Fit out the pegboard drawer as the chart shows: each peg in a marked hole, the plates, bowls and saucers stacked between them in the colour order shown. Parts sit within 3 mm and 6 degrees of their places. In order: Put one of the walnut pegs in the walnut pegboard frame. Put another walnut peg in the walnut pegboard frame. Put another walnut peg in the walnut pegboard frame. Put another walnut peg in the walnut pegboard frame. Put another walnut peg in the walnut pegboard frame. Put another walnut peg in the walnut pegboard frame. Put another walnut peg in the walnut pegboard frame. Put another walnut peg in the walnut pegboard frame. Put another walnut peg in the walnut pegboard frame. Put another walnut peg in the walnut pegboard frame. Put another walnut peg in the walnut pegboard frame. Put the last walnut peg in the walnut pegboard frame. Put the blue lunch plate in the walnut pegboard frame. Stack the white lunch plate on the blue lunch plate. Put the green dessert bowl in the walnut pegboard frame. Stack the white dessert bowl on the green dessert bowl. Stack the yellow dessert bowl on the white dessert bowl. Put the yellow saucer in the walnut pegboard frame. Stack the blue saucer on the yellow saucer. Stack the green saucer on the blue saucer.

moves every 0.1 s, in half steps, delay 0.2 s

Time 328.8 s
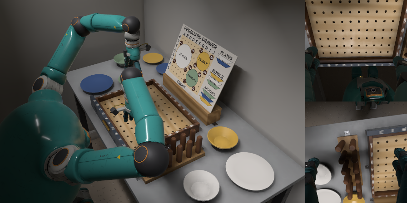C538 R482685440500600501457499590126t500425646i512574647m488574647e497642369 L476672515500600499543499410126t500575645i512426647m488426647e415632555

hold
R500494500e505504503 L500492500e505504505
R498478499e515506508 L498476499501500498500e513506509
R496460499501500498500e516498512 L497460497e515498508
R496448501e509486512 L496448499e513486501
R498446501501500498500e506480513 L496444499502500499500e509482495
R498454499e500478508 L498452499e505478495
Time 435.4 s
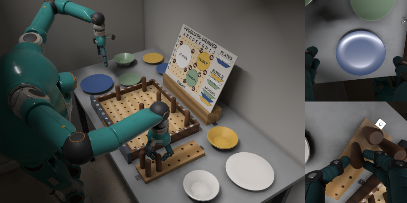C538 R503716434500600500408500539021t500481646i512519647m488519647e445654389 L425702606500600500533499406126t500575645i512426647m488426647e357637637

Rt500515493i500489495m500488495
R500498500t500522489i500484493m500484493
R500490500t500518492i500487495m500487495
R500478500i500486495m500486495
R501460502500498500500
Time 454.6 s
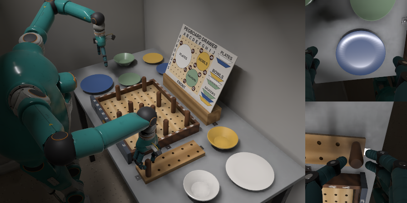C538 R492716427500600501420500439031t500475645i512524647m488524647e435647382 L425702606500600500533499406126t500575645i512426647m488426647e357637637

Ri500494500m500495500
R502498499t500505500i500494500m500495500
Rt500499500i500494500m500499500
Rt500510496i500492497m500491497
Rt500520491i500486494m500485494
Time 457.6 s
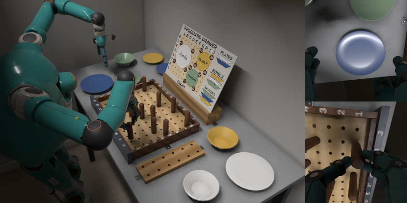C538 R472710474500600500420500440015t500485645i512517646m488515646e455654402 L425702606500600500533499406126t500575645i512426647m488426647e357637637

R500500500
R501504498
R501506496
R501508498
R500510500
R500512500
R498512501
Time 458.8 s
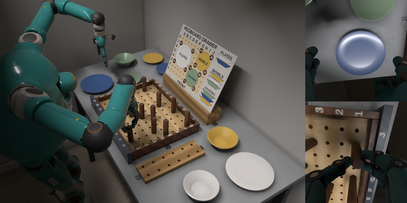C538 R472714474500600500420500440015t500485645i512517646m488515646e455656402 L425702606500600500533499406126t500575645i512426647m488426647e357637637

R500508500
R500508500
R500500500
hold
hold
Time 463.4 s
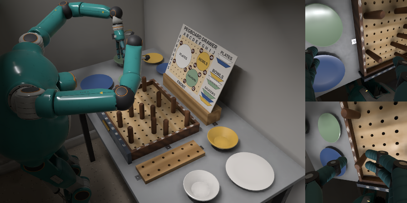C538 R471693550487591539530541414031t500475645i512524647m488524647e469661457 L455693593513591461530459414126t500575645i512426647m488426647e375642635

B500493523
B500489535
B500485546
B500483556
B501480564
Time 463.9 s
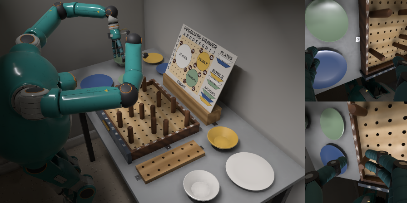C538 R468693555484591538536541416031t500475645i512524647m488524647e472661461 L449693597516591462537459417126t500575645i512426647m488426647e367642633

B501478570
R500500500 B501477575
B501477577
B501476577
B501477576
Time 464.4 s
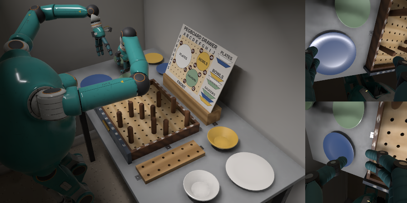C538 R455693570474591532556541428031t500475645i512524647m488524647e483661479 L426693606525591467556459429126t500575645i512426647m488426647e340642620

L502500499 B501478572
B501479567
B500482559
B500485550
B500488540
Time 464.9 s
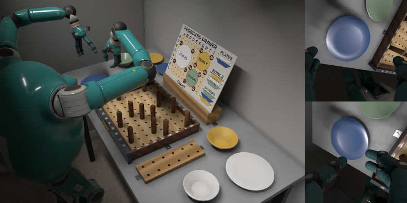C538 R439693582467591524573541446031t500475645i512524647m488524647e489661502 L401693608533591475574459446126t500575645i512426647m488426647e313642598

B500491529
B500495516
hold
hold
Lt500497500 B500500500
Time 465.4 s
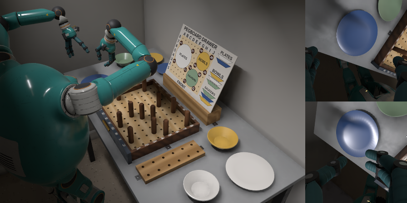C538 R431693585464591521579541455031t500475645i512524647m488524647e490661514 L390693607536591479579459455126t500575645i512426647m488426647e303642585

Lt500499499
Lt500484505
Lt500470507
Lt500470507
Lt500466502
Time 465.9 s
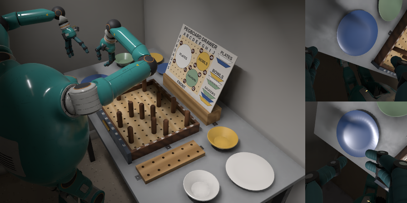C538 R431693585464591521579541455031t500475645i512524647m488524647e490661514 L390693607536591479579459455124t500567648i512426647m488426647e303642585

Lt500466497
Lt500466495
Lt500468490
Lt500469486
Lt500472482
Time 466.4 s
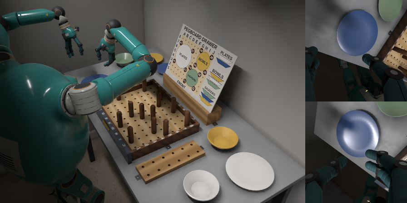C538 R431693585464591521579541455031t500475645i512524647m488524647e490661514 L390693607536591479579459455072t500515649i512426647m488426647e303642585

Lt500478481
Rt500508500i500510500m500511500 Lt500485481
Rt500523495i500521502m500522502 Lt500490482
Rt500529486i500523502m500522502 Lt500495488
Rt500530481i500522500m500521500 Lt500498494
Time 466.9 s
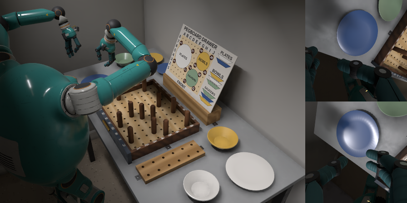C538 R431693585464591521579541455032t500479645i512528647m488528647e490661514 L390693607536591479579459455036t500479624i512426647m488426647e303642585

Rt500526479i500517499m500516499
Rt500520483i500514499m500513499 Lt500500499
Rt500514488i500510500m500509500
Ri500508500m500507500
Rt500503497i500507500m500506500
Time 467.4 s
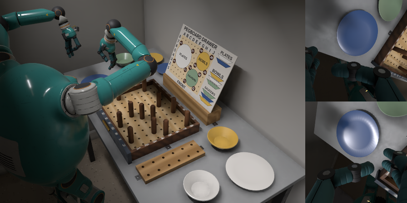C538 R431693585464591521579541455020t500520621i512557648m488556648e490661514 L390693607536591479579459455033t500476614i512426647m488426647e303642585

Rt500500496i500507499m500506500
Rt500500496i500507499m500506500
Rt500499497i500507499m500506500
Rt500499496i500506499m500507499
Rt500499496i500504499m500507499
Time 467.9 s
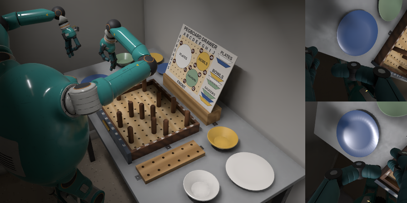C538 R431693585464591521579541455025t500525613i512568647m488566648e490661514 L390693607536591479579459455033t500476614i512426647m488426647e303642585

R497506503t500500496 L505506497
R491514505 L512514493
R484528509i500501500 L524528487
R477538514t500500502 L535538482
R470550518500502500500t500500504 L548550477500502500500
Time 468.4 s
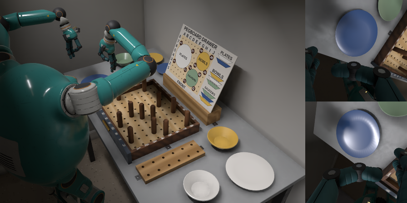C538 R429695586464591521579541455032t500524608i512573646m488574647e490661514 L392695606536591479579459455033t500476614i512426647m488426647e303643586

R468556519t500500505 L549556474
R476554513 L535556482
R489546505 L514548492
R498538501 L503538497499502498500
R500530500500502500500 L499530498
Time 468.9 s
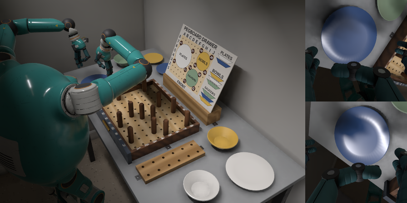C538 R423709590465591521579541454033t500524613i512574646m488574647e485668518 L402709601535591479579459454033t500476614i512426647m488426647e311649589

R500520500 L499520502
R500512500 L501512502
L500506500
hold
R500500500
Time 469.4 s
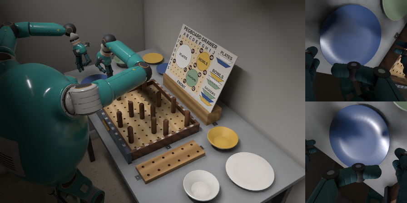C538 R423715590465591521578541453033t500524613i512574646m488574647e484671518 L403715601536591478578458454033t500476614i512426647m488426647e311652590

hold
R500502500 L500502500
R501508502 L499508502
R499518504 L499518502
R500534508 L497534505
R501546510 L497548505
R500548508 L497552503e505516503
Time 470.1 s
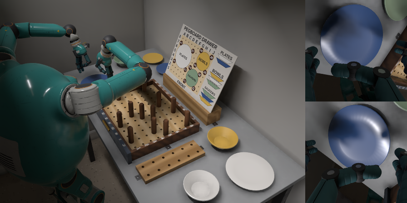C538 R423717590465591521578541453033t500524613i512574646m488574647e484673518 L402717601536591478578458454033t500476614i512426647m488426647e311653590

R499544502 L499546502
R500536500 L500536500
R500528500 L500530500
R500520500 L500520500
R500512500 L500512500
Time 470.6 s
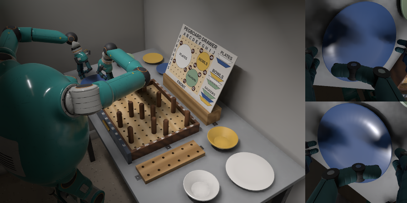C538 R423729592465591521578541453033t500524613i512574646m488574647e482679517 L402729602536591478578458454033t500476614i512426647m488426647e312658590

hold
L500502500
hold
hold
R496502501 L505502495
R492502502 L510502491
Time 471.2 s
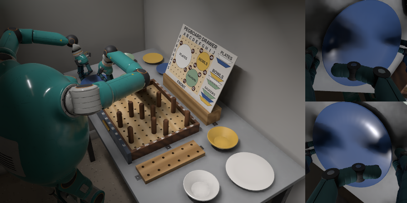C538 R423731592465591521578541453033t500524613i512574646m488574647e482680517 L402732602536591478578458454033t500476614i512426647m488426647e313660590

R489502505 L514502490
R488500507 L514502490i500503501
R488500509 L514502490i500505502
R486498510 L514502492i500507503
R486498508i500497501 L516500490m500503501
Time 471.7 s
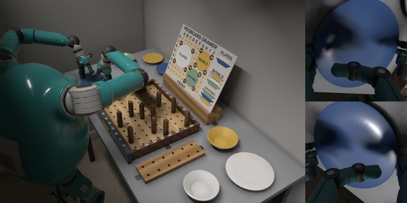C538 R421732593465591521578540453035t500524613i512575646m488577646e480680518 L404732600535591479579459454035t500476614i512423645m488425646e315660591

R486498508i500493503m500493503 L516500490m500507503
Rm500491504 Li500506503
hold
R490498503503498503500m500491504
Li500509504
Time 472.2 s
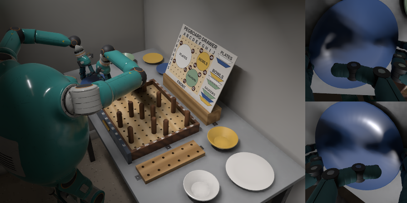C538 R419732594466592520579539452040t500524613i512581644m488583643e478680520 L406732599534592479579460454040t500476614i512418643m488420644e316660591

hold
R491494505 L511496495
R491492505 L511494495
R490486503 L511486493
R490478503 L509478494
R490470503 L509470495
R492466500 L511466493499498498500
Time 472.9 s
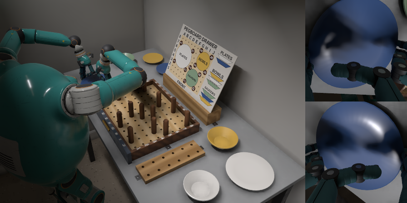C538 R419731594466592520579540453041t500524613i512581643m488583642e478679520 L406732599534591479579460454040t500476614i512417643m488420644e316660591

R494462500501496502500 L514462490
R498458499501492502500 L515456488499496496500
R503454495503492503500 L519452485499494496500
R508450492503492503500 L524450481499492498500
R513450488501490502500 L531452477499492498500
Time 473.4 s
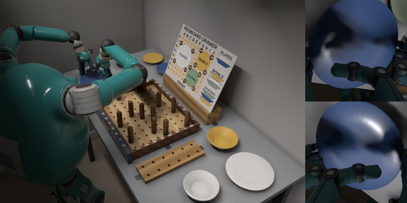C538 R420723594465592519580540455041t500524613i512581643m488583642e480675520 L406723599535591480580460456040t500476614i512417643m488420644e315656591

R519454485501488502500 L536454474499492496500
R523458479501488502500 L541456468499490496500
R529460476501488504500 L544456463499488496500
R534462472501486504500 L549460460499488498500e533472501
R537464469501484502500 L555462456499488498500
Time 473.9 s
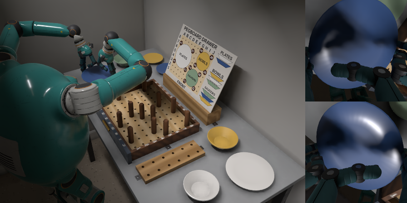C538 R426711590464592517583540461041t500524613i512581643m488583642e485669517 L412712594537591483583460463040t500476614i512417643m488419644e318650591

R545466465501484502500 L560464453499488496500
R548470462501484504500 L563468448499486496500
R553472459501482504500 L570470444499484496500
R556474454501482502500 L573470441501484496500
R560476453501482502500 L577474440501484496500
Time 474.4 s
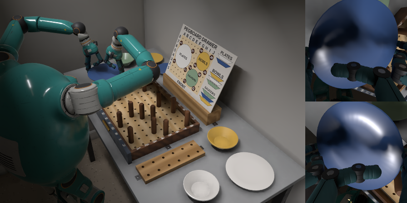C538 R439703581462592513587540472041t500524613i512581643m488583642e495666509 L425704583538592487588460473040t500476614i512417643m488419644e328644592

R561478450499480502500 L579476438499482496500e582472488
R563482450499480502500 L579480438499482496500
R563484450501480504500 L581480439501482496500
R559486451501482504500 L578482442501484496500
R556490454499482502500 L574484443501484496500
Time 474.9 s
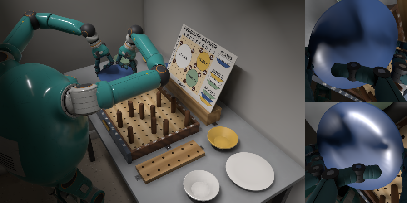C538 R457698567461592506591540486041t500524613i512581643m488583642e505664497 L443699568540592494591460488040t500476614i512417643m488419644e347638589

R549492458499482502500 L567488449499484496500
R545496461499484502500 L562490454499486496500
R538500465501486502500 L557494458501488496500
R533502470501486502500 L552498461501488496500
R528506474499488502500 L545502467501490496500e546492471
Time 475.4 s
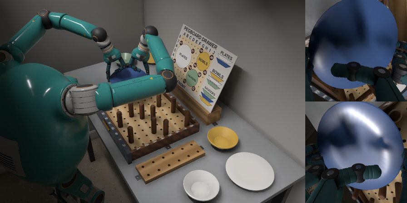C538 R474695555460592500592540500041t500524613i512582643m488583642e511663486 L459696554540592499592460501040t500476614i512417643m488419644e367635582

R523510477499488502500 L539504475501492496500
R518514481501490502500 L534508481501492496500
R510518485501492504500 L529514484499492496500
R504520491499494502500 L520516490
R497518497499494502500 L514514496501496498500
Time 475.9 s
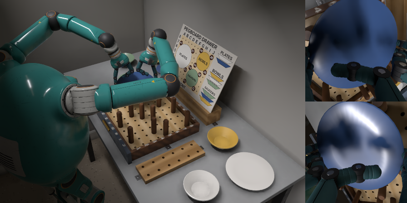C538 R483698549460592496591540509041t500524613i512582643m488584642e513663480 L468699546540592503591460509040t500476614i512417643m488419644e378634576

R493514498 L510510499
R491510498 L508504500
L509500502
hold
hold
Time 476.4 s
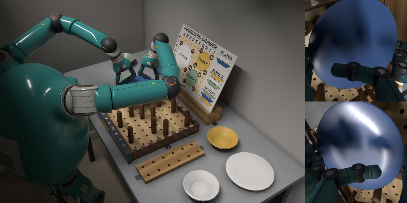C538 R485702548460591495591540511041t500524613i512582643m488584642e513665479 L470703545540592505591460512040t500476614i512417643m488419644e381636574

hold
R493502498 L504498501
R494506500 L502502499
R493514498 L502510499
R491522498501500502500 L504518499
R491530498 L506526500
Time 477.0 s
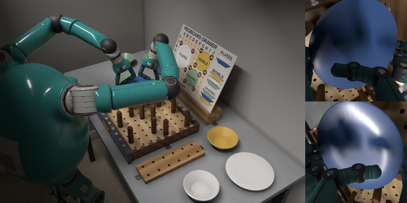C538 R485703548460591495591540511040t500524613i512581644m488583643e513666479 L470704545540592505591460512040t500476614i512418643m488420644e381636575

R493538498 L506532500
R493544498 L506538500
R491546498 L506544500
R492544500 L505542503
R492542500 L507538502
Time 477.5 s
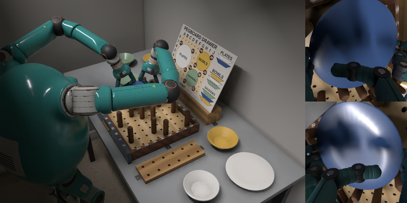C538 R485712547460591495591540511040t500524613i512581644m488583643e513670478 L470712544540592505591460512039t500476614i512418643m488420644e382641575

R492536500 L506530500
R491530498 L506526500
R493524498 L506520500
R493518498 L507514502
R492512500 L507508502
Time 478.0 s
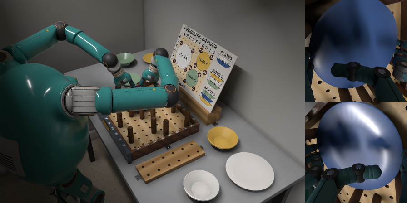C538 R485722547460592495591540511040t500524613i512581644m488583643e513674477 L469723544540592505591460512039t500476614i512418643m488420644e383647575

R492508500 L506504500
hold
hold
hold
R496500499 L502498501
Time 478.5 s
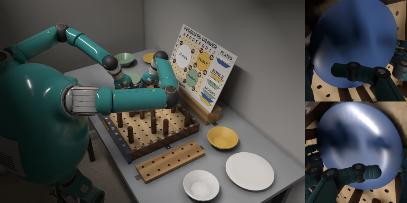C538 R485725548460592495591540511040t500524613i512580644m488582643e512676477 L469726544540592505591460512039t500476614i512418643m488421644e383649575

R500500500 L498498501
R504500499 L494498500e493492504
R506500500 L494498500e493492504
R508500500m500494503 L492498500499500498500i500506502e491494505
R511500501i500494502m500495502 L490498501i500505502m500505502
R511498501i500495502m500495502 L489498499i500505502m500505502
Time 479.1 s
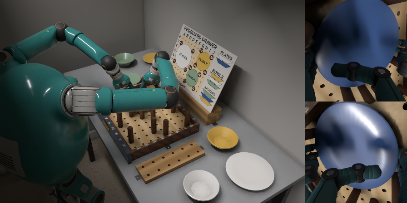C538 R486725548460591495591541511034t500524613i512575646m488577645e512676477 L468726544540591505591459512034t500476614i512424646m488426647e383648576

R511500501m500496501 L489500499i500504502
R513500501i500498501m500497501 L489500499
R511500501 L491500498
R506498500
hold
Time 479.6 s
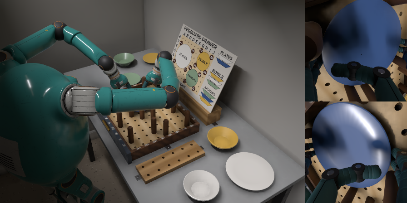C538 R489725548459591495590541511029t500524613i512569649m488571648e512676477 L465726544541591505590459512028t500476614i512430648m488432649e380647577

R500500500 Lt500500499
R500500500 L500496500t500501499
R502500499 L500488500t500501500
R504494499 L500474500t500501500
R502488499 L500460500t500500499
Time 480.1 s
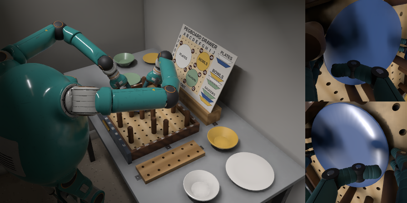C538 R490725548459591495590541511028t500524613i512569649m488570648e512675477 L464725544541591505590459512028t500476613i512430649m488432649e380647577

R500474500t500500498 L500446500
R500460500t500500499 L500434500t500500498
R500446500t500500499 L500430500t500500498
R500434500t500500498 L500436500t500499498
R500430500 L496446509500502500500t500499499
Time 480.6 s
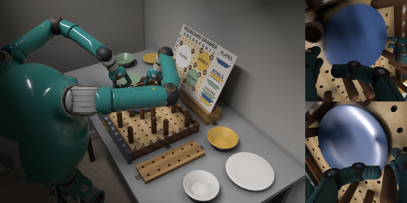C538 R490718548459591495591541511028t500524612i512569649m488570648e513673477 L464711544541591505590459512028t500476612i512430649m488432649e378640577

R502436499t500501500 L492460517500506500500
R497448505500502500500t500500501 L483474529500510500500t500500499
R491458513499506498500t500500498 L474484542500512500500t500501499
R483474521500508500500t500499499 L467492554500512500500
R473486532500510500500t500500499 L460498560500514500500t500500499
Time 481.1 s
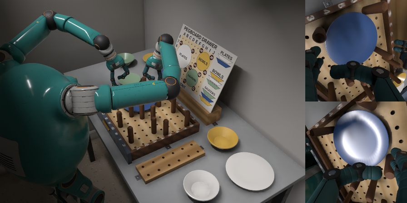C538 R490702549459591496591541510028t500525611i512569649m488570648e513665479 L462700548541591503591458507027t500475610i512430649m488432649e373634579

R468492542500512500500t500500499 L462498560500514500500t500500498e445504525
R462494550500514500500t500499499 L467498554500512500500t500501499
R463498547500514500500t500499500 L473496545501510502500
R466496542500512500500t500499499 L478498535501508502500t500501500
R472496534500510500500t500500498 L486498524t500500498
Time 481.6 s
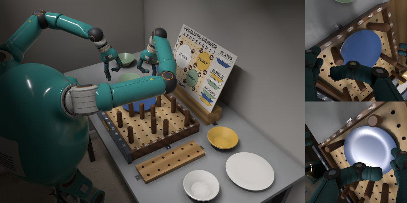C538 R481699559459591500591541500028t500524609i512569649m488570648e510664487 L452699563542591498591458496028t500477608i512430649m488432649e358636586

R476498527500508500500t500501499 L490500517500502500500
R484500519500506500500t500501501 L494498510500502500500t500499500
R491500513502504499500t500501502 L499500502t500499502
R496500507t500500502 Lt500499503
R499500502 Lt500499503
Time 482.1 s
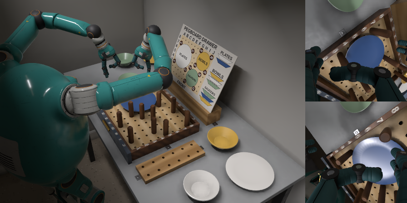C538 R475698567459591503591541493028t500524609i512569649m488570648e506664494 L449699568541591496591459493028t500476607i512430649m488432649e353637588

hold
Rt500500501
hold
Rt500500498 Lt500501499 B500499499
Rt500500498 B500497497
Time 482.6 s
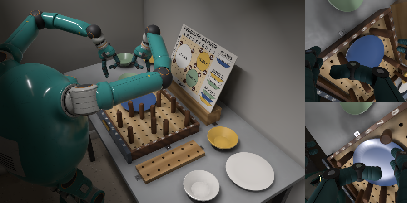C538 R475698568459591504591541493028t500524610i512569649m488570648e506664495 L449699568541591496591459493027t500475610i512430649m488432649e353637588

Rt500500499 B501493494
Rt500500501 Lt500500499 B502489490
Rt500500502 Lt500501499 B502486486
Rt500500499 B502483483
B503479481
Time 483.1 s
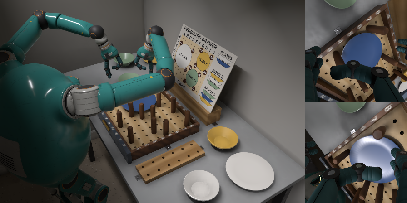C538 R480698564460591505591541491028t500524610i512569649m488570648e509664491 L454699565541591496591459491028t500476609i512430649m488432649e357637587

Rt500500499 Lt500500499 B503476478
Rt500500502 Lt500499498 B503474475
Rt500500502 Lt500499499 B504471473
Rt500500499 Lt500499501 B504469471
Rt500500498 Lt500499503 B504467469
